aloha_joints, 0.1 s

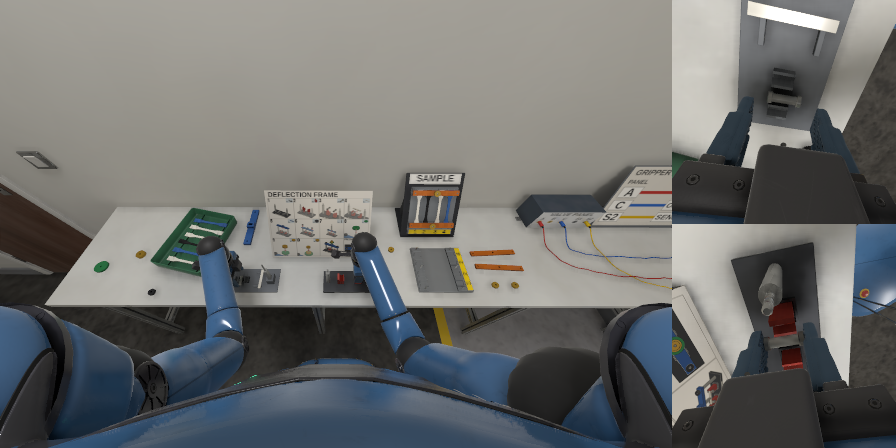R joints -19 7 93 0 -100 109, 458 -84 82, 0 0 -100, -100 0 0, 38. L joints 25 10 85 0 -95 -115, 460 389 57, 0 -1 -100, -100 0 0, 60. Torso joints 830. Base. Head 0 54. Camera 104 0 897, 59 0 -81, 0 -100 0
[0.433, 0.170, 1.479, 0.007, -1.651, -2.007, 0.63, -0.334, 0.121, 1.618, 0.002, -1.739, 1.904, 0.41, 0.830, 0.000, 0.000, 0.000, 0.001, 0.942]

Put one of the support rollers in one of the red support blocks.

[0.433, 0.171, 1.479, 0.007, -1.651, -2.007, 0.63, -0.334, 0.120, 1.604, 0.002, -1.724, 1.904, 0.00, 0.830, 0.000, 0.000, 0.000, 0.001, 0.942]
